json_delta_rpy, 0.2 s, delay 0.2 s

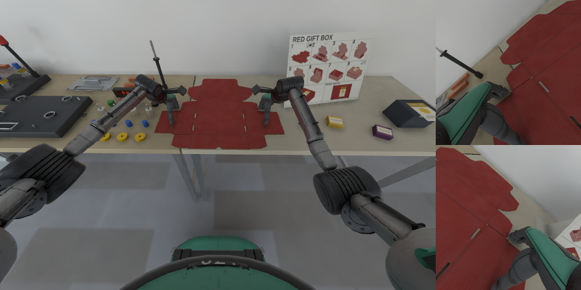R 664 -214 818, -7 1 -100, 100 0 -7, 96, tips 15 -12 123, 21 106 124, 4 107 125, -13 107 122, -28 104 102. L 668 208 817, -5 0 -100, -100 1 5, 96, tips 15 12 123, 21 -106 124, 4 -106 125, -13 -107 122, -28 -104 102. Base. Head 0 45. Camera 137 0 1275, 60 0 -80, 0 -100 0

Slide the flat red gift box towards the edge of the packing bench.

{"right": {"position": {"x": -10.0, "y": -3.8, "z": 0.0}, "rotation": {"roll": -0.1, "pitch": -0.1, "yaw": -0.5}}, "left": {"position": {"x": -9.8, "y": 0.4, "z": 3.1}}}
